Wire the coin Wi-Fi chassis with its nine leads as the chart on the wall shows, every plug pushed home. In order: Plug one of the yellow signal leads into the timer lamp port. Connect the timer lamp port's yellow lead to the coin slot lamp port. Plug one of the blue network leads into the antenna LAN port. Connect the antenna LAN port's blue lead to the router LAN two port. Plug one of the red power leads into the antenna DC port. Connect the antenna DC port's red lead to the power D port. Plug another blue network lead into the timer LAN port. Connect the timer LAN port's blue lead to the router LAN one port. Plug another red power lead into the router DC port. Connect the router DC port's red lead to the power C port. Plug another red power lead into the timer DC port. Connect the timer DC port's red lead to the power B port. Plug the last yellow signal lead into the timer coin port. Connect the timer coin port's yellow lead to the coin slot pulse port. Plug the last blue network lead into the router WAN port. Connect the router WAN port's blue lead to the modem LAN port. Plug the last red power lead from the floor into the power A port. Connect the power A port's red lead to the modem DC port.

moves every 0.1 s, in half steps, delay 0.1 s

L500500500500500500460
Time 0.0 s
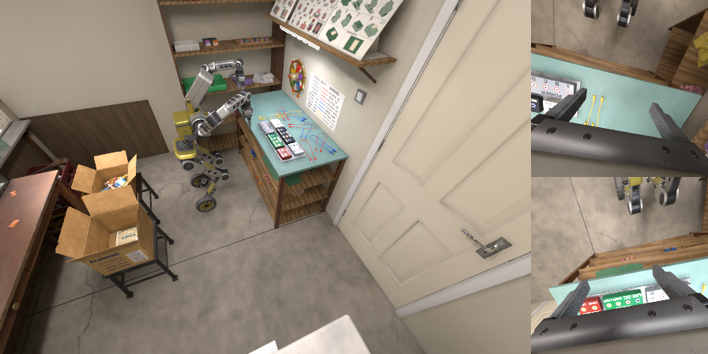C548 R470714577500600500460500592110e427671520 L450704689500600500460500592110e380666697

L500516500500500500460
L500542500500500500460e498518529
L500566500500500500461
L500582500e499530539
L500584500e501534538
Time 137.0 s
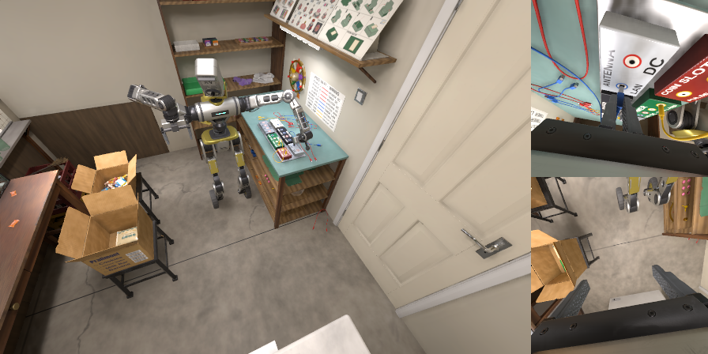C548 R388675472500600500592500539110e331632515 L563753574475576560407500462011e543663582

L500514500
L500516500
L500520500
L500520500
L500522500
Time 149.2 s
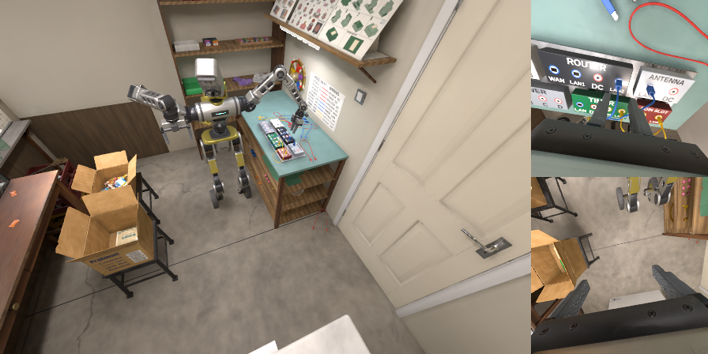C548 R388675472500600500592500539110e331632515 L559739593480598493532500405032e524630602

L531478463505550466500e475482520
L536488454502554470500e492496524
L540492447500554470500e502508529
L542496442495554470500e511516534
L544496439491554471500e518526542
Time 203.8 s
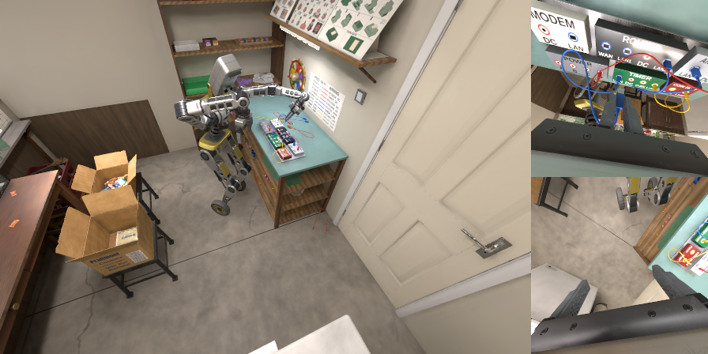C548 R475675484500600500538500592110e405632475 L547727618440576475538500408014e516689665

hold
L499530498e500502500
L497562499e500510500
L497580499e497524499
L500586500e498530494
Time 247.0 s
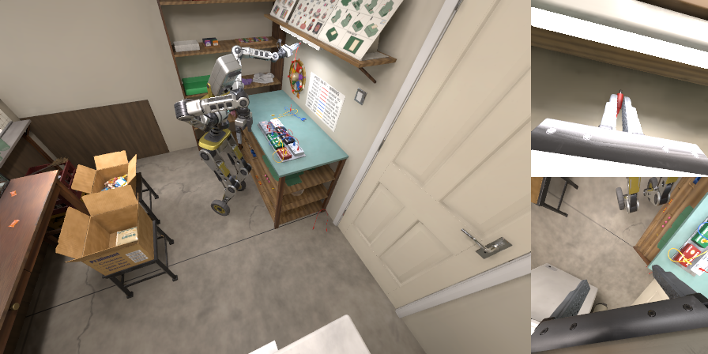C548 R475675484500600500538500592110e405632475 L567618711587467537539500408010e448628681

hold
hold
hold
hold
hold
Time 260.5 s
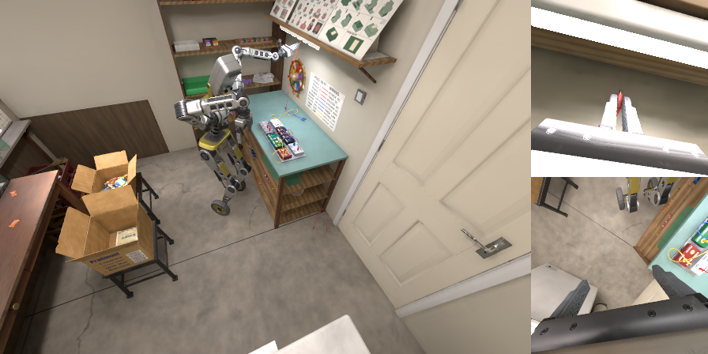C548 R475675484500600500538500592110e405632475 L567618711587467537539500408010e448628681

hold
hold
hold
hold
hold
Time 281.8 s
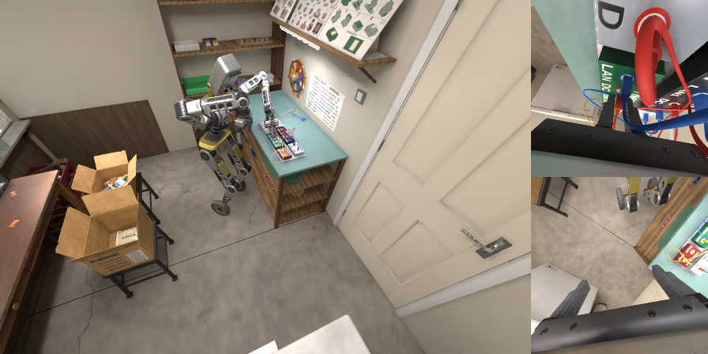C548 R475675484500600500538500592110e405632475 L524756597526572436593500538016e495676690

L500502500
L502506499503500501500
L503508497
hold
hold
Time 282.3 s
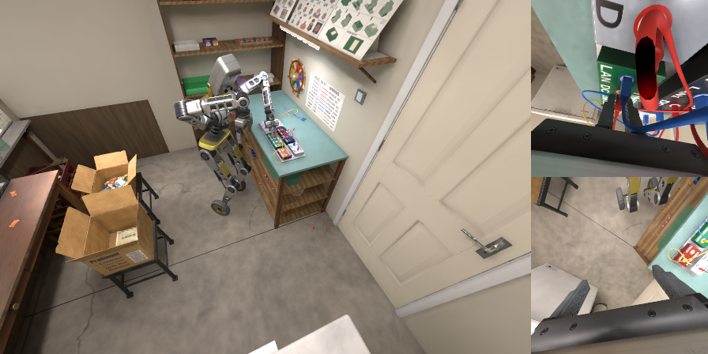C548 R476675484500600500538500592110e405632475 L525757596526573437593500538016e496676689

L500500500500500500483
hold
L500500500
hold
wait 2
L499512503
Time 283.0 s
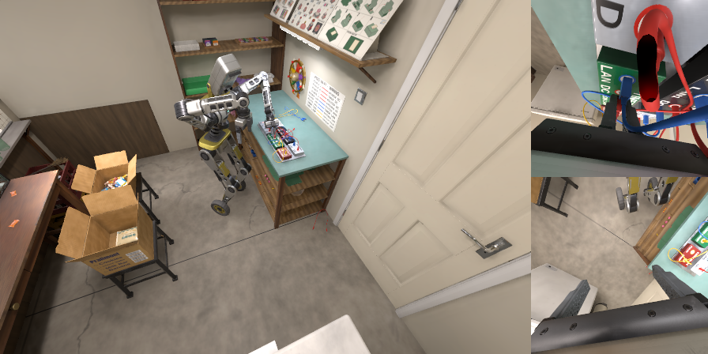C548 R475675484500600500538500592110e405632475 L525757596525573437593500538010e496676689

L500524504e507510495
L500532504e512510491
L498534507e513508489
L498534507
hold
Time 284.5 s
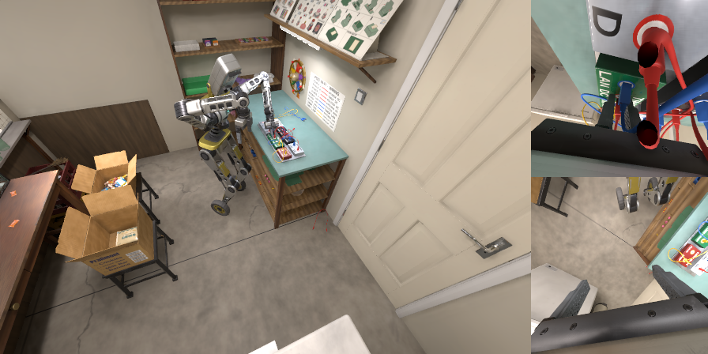C548 R475675484500600500538500592110e405632475 L524758597525573437593501538016e497676688

L499494503518502508500e532438450
L499492503518500508500
hold
hold
hold
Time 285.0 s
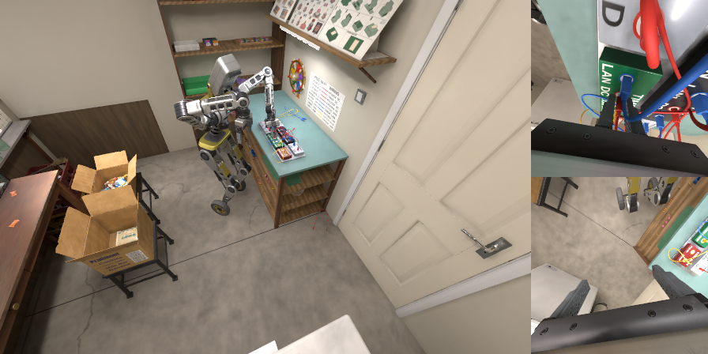C548 R475675484500600500538500592110e405632475 L524757597520582447593501537016e504663678

hold
L502500499502500499500
hold
hold
L499490503500502500500
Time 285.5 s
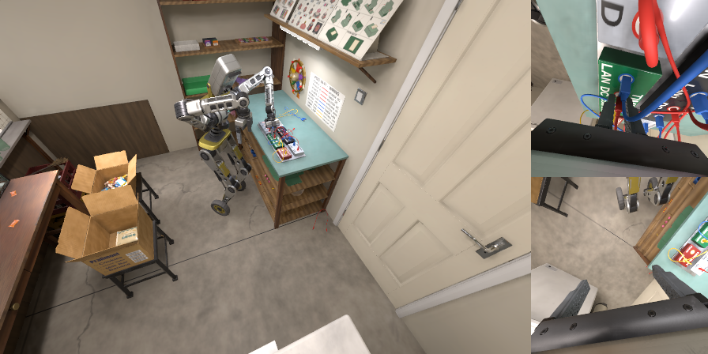C548 R475675484500600500538500592110e405632475 L524757597521583447593501537016e504662678

L499482503
L498488501
L498498501
hold
L500500500500500500483
hold
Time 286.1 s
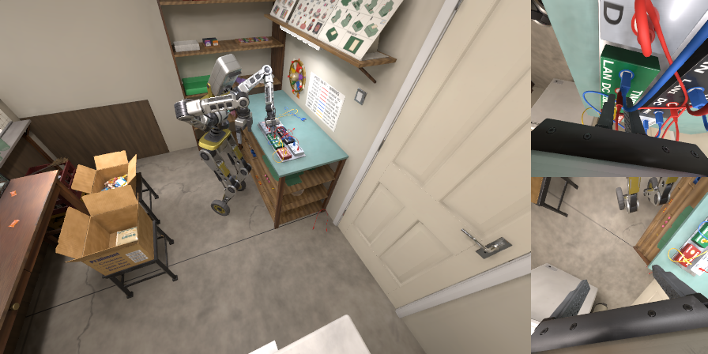C548 R476675484500600500538500592110e405632475 L524755598520583447593501536016e503659677

hold
hold
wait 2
L502508499
L502516499
L502522499500500500500
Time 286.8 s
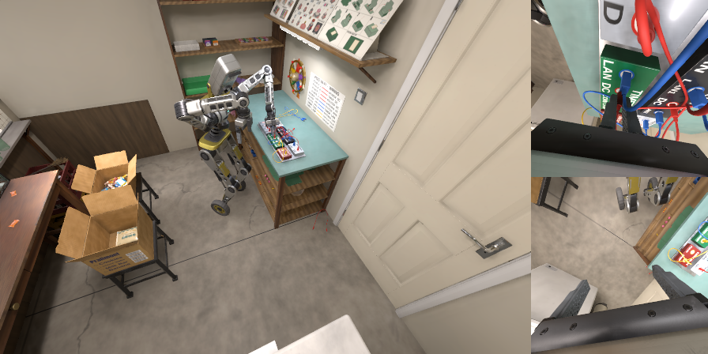C548 R475675484500600500538500592110e405632475 L524755597520582447593500536010e503659677

L502528499
hold
hold
L499512503
L499506503
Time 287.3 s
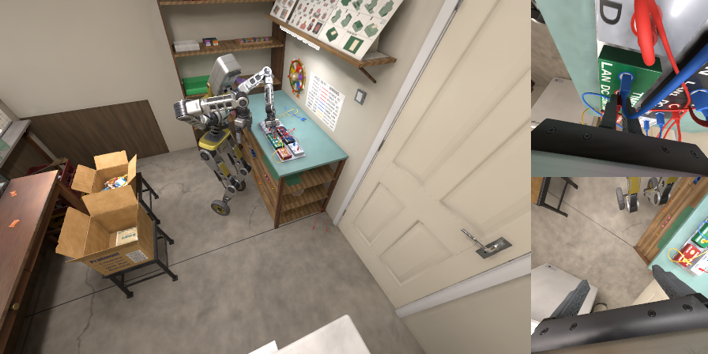C548 R475675484500600500538500592110e405632475 L524756597521581446593500536010e503663679

L499504503
hold
hold
L499504503503500501515
hold
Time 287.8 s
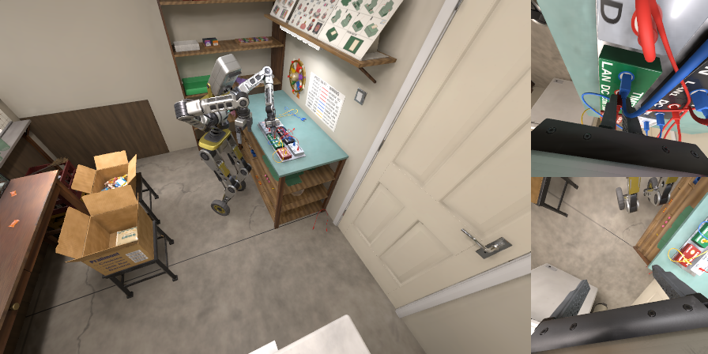C548 R475675484500600500538500592110e405632475 L524756597521582446593500536010e504662678

hold
hold
L500488500505500502500
L498468501518500508500e508412431
L498456501528500511500e501374389
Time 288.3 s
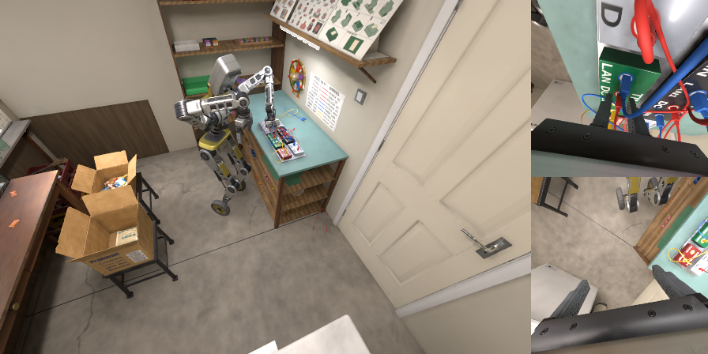C548 R476675485500600500538500592110e405632475 L524755597519585450593501536025e505653671

L499460503525500510500e489388389
L503468503519500506500e483424419
L504472505517498505500e484460461
L500474504517498506500e485484495
L496472501516500509503e490496512
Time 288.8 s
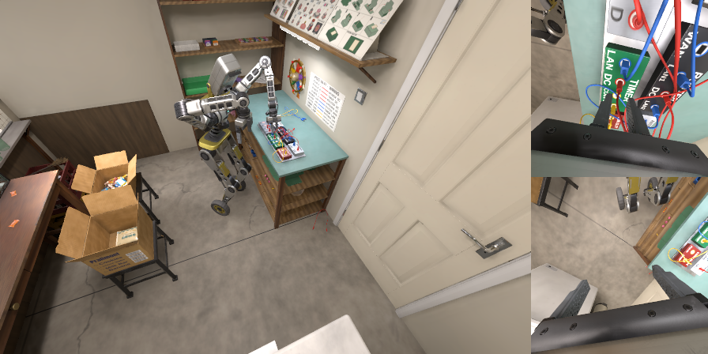C548 R475675484500600500538500592110e405632475 L524746598513594467593499537025e501635654

L497468503521500509500e494502517
L498460505525500510500e497504514
L497468503520500508500e500502506
L498486501508500505500e502500499
Le502500499
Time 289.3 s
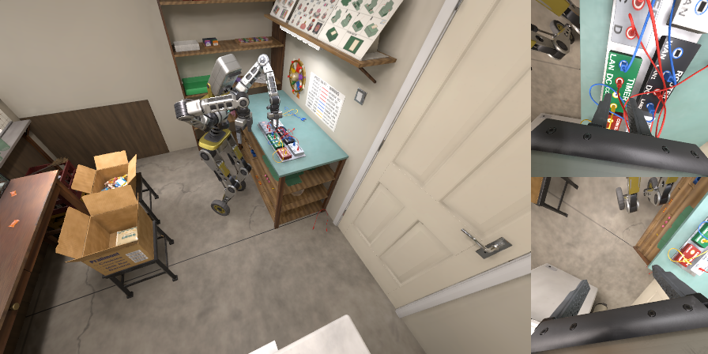C548 R475675484500600500538500592110e405632475 L524736599506599486593500537028e500634657

hold
L500500500500500500504
L500478500e492504520
L500448500502500499500e484510544
L498422501e482518556
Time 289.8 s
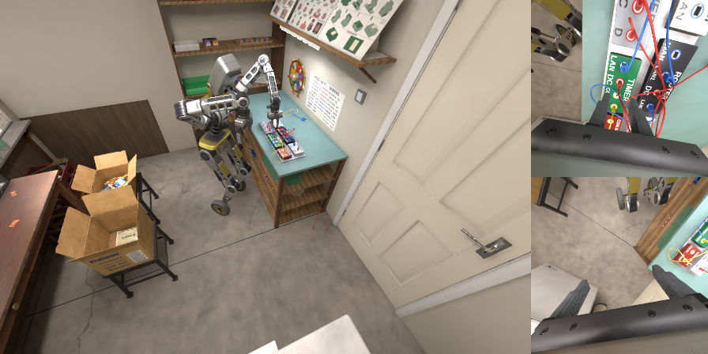C548 R476676484500600500538500592110e405632475 L524734599505599487593501536032e499635658

L500406500504500500500e482516549
L501414502512500504500e491502516
L499436503522500509500e506490481
L498464501520500508500e509490473
L500488500
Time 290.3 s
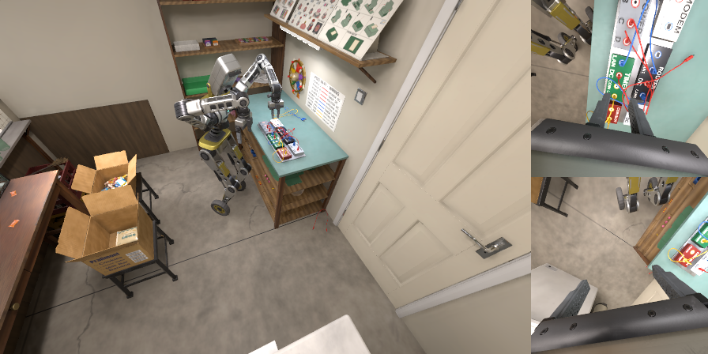C548 R475675484500600500538500592110e405632475 L523713600502600496593499536032e496636666

hold
hold
hold
B500500494
B500500481
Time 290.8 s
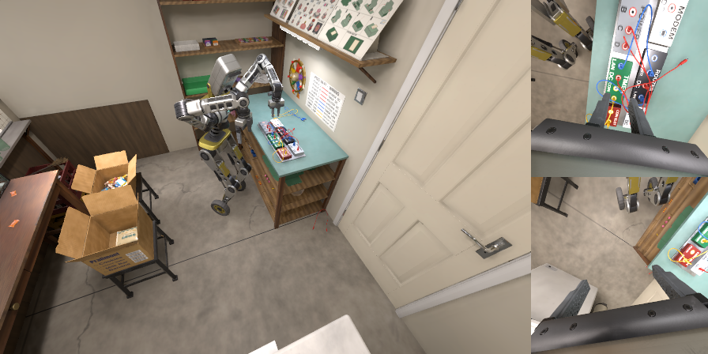C548 R475675484500600500538500592110e404632475 L523711599501600500593499536032e497636663

L499500498 B500500465
R497500497 B500500450
B500500440
L499500498 B500500435
B500500434
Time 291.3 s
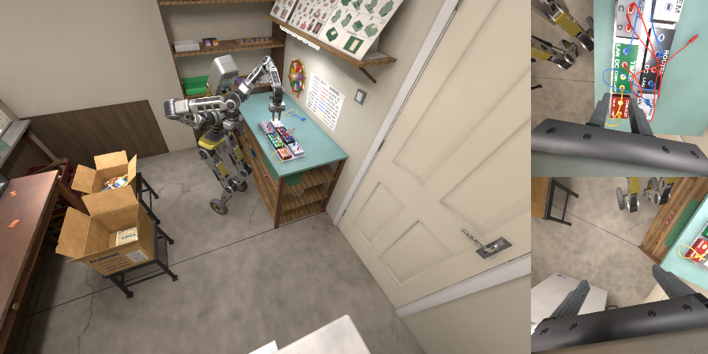C548 R460675477500600500551500586110e388632478 L524711584501600500597499522032e508636651

B500500438
B500500447
B500500459
B500500474
R503500501 L501500502
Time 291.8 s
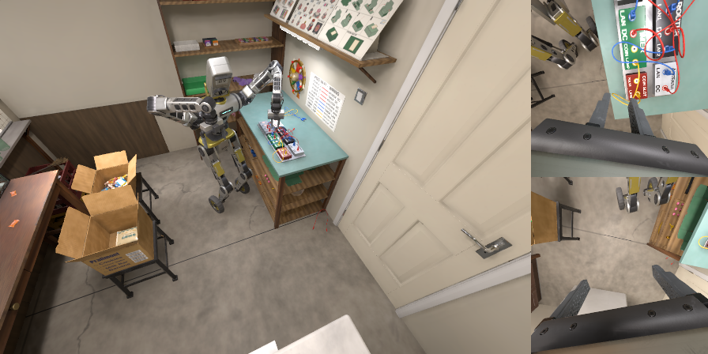C548 R435675470501600500569500573110e366632486 L521711560501600500600499501032e520636630

hold
R503500501
L501500502
hold
L500500500
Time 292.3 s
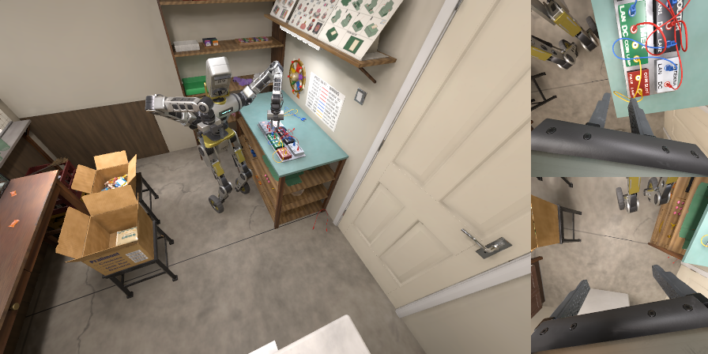C548 R434675470500600500570500572110e364632487 L521711559501600500600499499032e521636628

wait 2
R500502500 L500502500
R500510500e500510500 L500510500e500510500
R500526500e500526500 L500526500e500526500
R500540500e500538500 L500540500e500538500
R500550500e499544498 L500550500e502544499
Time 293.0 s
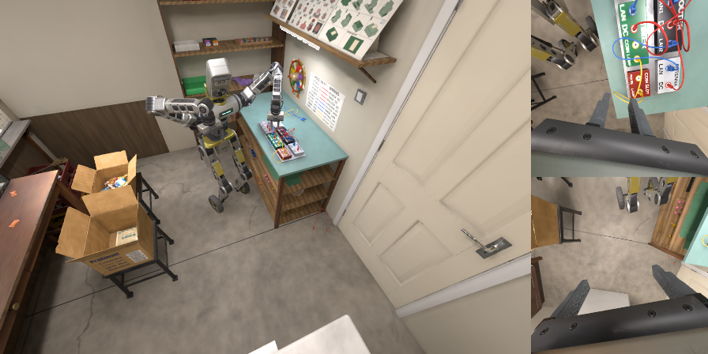C548 R434678470500600500570500572110e364635487 L521714559501600500600499499032e521639628

R500550500e499544498 L500550500e502544499
R500544500e499542498 L500544500e500542500
R500540500e500540500 L500540500e500540500
R500538500e500540500 L500538500e500540500
R500534500e501538502 L500532500e498538501
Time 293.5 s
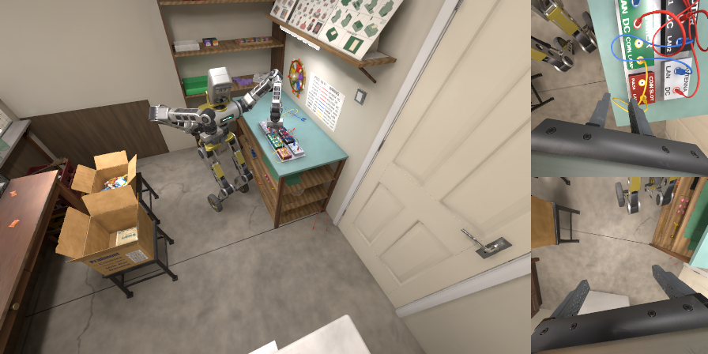C548 R434691470500600500570500572110e364647487 L521727559501600500600499499032e521650628

R500520500e503530503 L500520500e497532503
R500506500
hold
hold
hold
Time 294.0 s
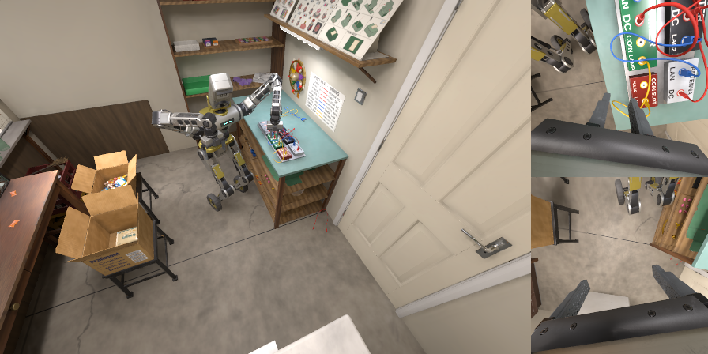C548 R434696470500600500570500572110e365653487 L521731559501600499600499499032e521657628

hold
L514502527513506501496e512516504
L531502555526512501500e517524511
L544500578527514498500e509522529
L552500594525512497500
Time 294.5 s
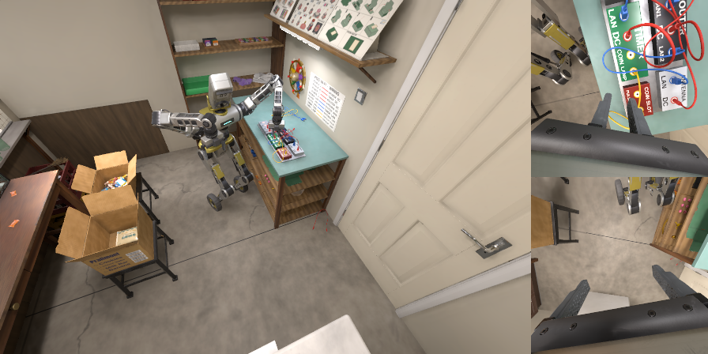C548 R434696470500600500570500572110e364653487 L526732567501599512600500493028e523659630

L557500602523512498500
L561500606523510498500e492520558
L561500607522510496500e488522560
L559498608521510494500
L559500608519510495500e486532559
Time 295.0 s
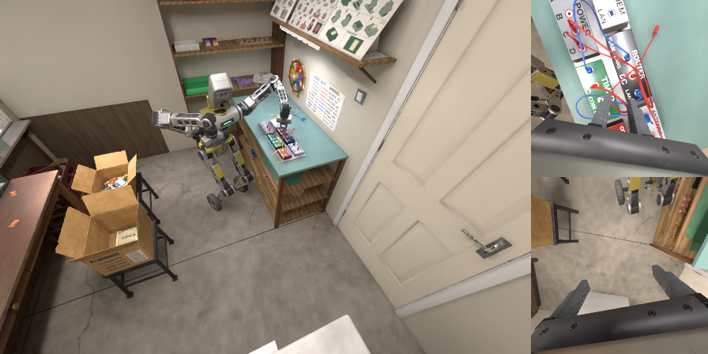C548 R434696470500600500570500572110e364653487 L542732595505595531599500483028e522666645

L561502607520510497500e476510545
L561504606521510494500e467486531
L561504607521510492500e470488528
L561508607521510492500e477502530
L560520604523510494500e485508523
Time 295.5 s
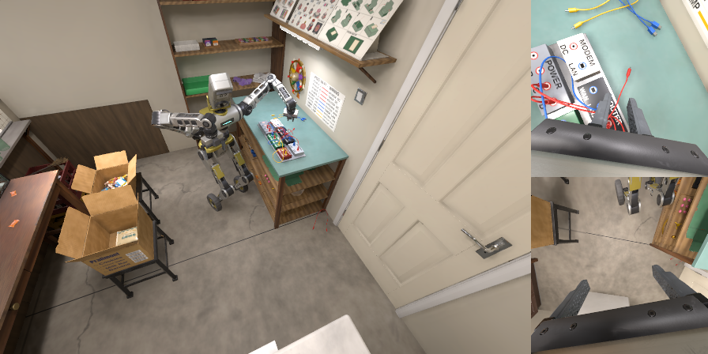C548 R434696470500600500570500572110e364653487 L558733625513587547597500474028e515669658

L553542591525512493500
L544564573524512491500
L528584547518510491500
L513592523512506493500e529554502
L505582507507504497500
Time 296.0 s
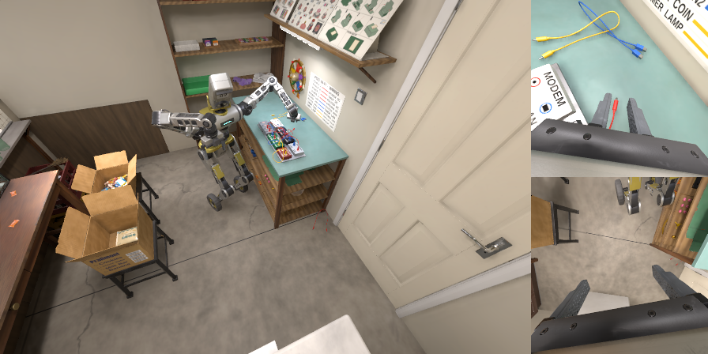C548 R434696470500600500570500572110e364653487 L569749644523576561594501465028e516675661

L503562501
L500534500
hold
hold
hold
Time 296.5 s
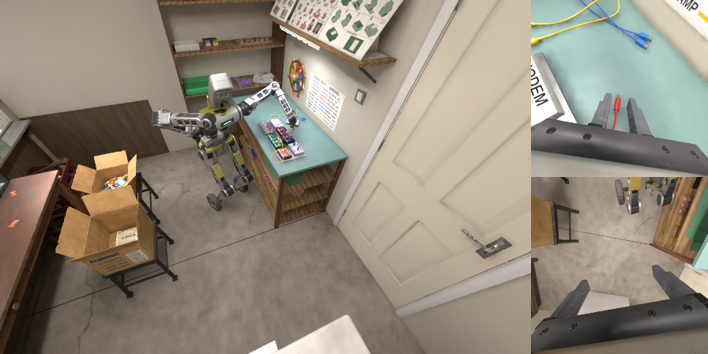C548 R434696470500600500570500572110e364653487 L570760645524574563593501464028e520685662

hold
L502504499490500502500
L502510499481502505500
L500516500478502508500
L500522500479500508500
L500526500487500505500
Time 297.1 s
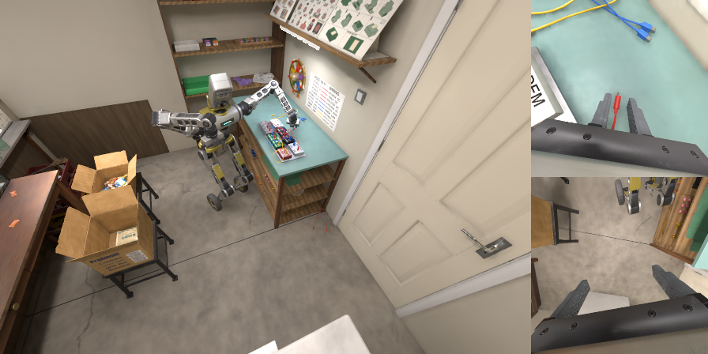C548 R434696470500600500570500572110e364653487 L570762645522582553593500463028e518682663

L500526500
L500520500
L500514500
hold
L500502500
